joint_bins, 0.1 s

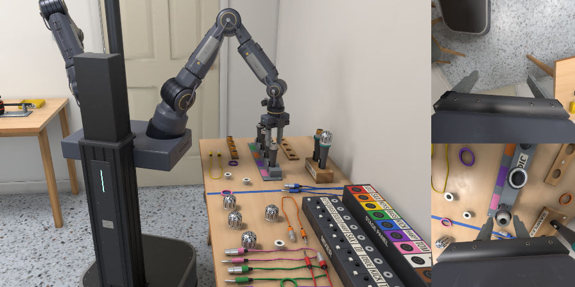R joints 34 23 -54 107 25 41 38, 139 -579 144, 0 0 -100, 69 -72 0, 44. L joints 24 3 -5 105 -19 63 -22, 337 427 288, 0 0 -100, 0 100 0, 110. Torso joints 536. Base. Camera -1307 -731 734, 89 24 -38, 27 -96 0

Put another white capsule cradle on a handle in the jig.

122 121 123 129 120 132 129 101 128 128 128 128 128 128 128 255 128 128 128 128
